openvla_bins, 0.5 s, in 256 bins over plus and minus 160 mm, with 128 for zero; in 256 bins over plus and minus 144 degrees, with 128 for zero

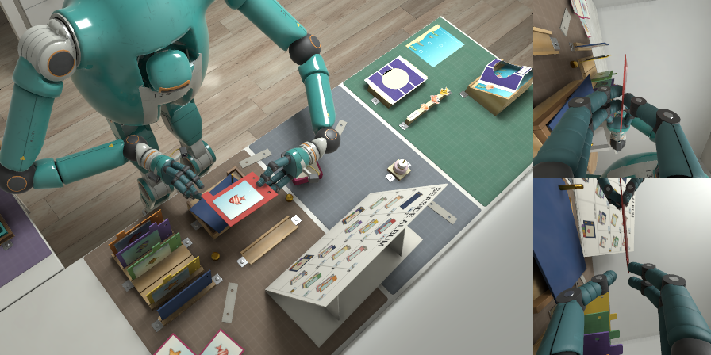R -178 34 1223, 77 49 -40, -2 -62 -79, 15, tips 0 -17 145, 12 16 147, -12 16 147. L -13 18 1227, -77 51 -39, -2 -63 -78, 0, tips 0 8 144, 12 -5 146, -12 -5 146. Base. Camera 2016, 6 -49 -87

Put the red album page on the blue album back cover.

145 134 115 127 127 129 31 128 128 128 128 128 128 128 128 128 128 128 128 128 128 128 0 128 128 128 128 128 128 128 128 128 128 128 128
